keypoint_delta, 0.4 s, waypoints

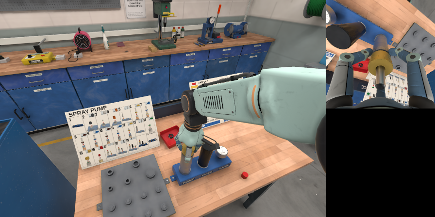R 98 497 345, 0 100 1, -95 0 -32, 43, tips 0 -29 147, 26 15 147, -25 15 147. Base. Camera 669, 0 62 78, 100 0 0

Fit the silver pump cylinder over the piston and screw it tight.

R500500500483501457517500542t500506498i494496498m504495498 B500500500
